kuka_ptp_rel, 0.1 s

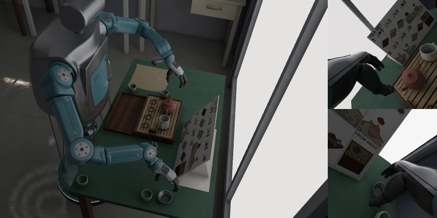R joints 50 48 -67 85 28 -55 64, 555 -327 75, 0 0 -100, 97 -25 0, 80, tips 15 -1 125, 21 94 126, 4 94 125. L joints 50 55 -53 120 43 -71 42, 478 221 219, 0 0 -100, -97 26 0, 62, tips 15 -8 124, 21 -85 126, 4 -85 125. Torso joints 354. Base. Camera 602 -1047 1280, -9 70 -71, 97 21 8

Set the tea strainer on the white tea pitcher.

R: PTP_REL {A1 -0.28, A2 -0.27, A3 0.07, A4 -2.77, A5 0.72, A6 2.35, A7 -1.49}
R: GRIP(80.7)
